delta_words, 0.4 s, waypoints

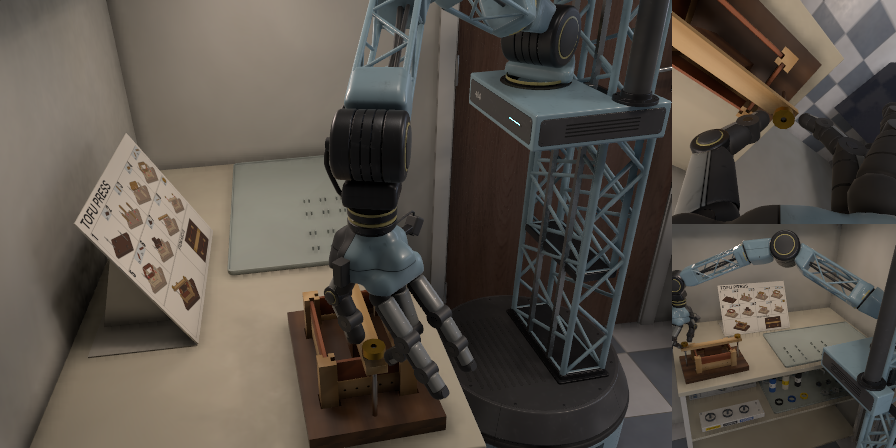R 28 520 627, 0 100 -1, 73 0 -69, 39, tips 0 -32 175, 30 124 157, 0 31 178, -30 125 157. Camera 687, -2 48 88, 100 4 0

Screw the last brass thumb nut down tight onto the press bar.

R right 0 ccw 41 open 1t500500500i500500500m500499500r500499501
